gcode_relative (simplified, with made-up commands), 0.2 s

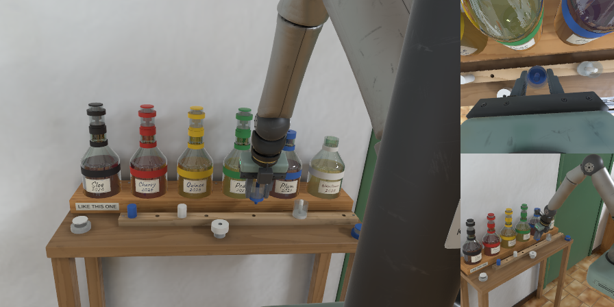R 558 79 829, 34 -1 -94, -3 -100 0, 37. Base. Camera -205 273 1228, 92 -14 -35, -13 -99 6

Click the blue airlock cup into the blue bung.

G91 G1 X4.8 Y-9.0 Z43.7 A0.0 B0.0 C0.0 S29.3
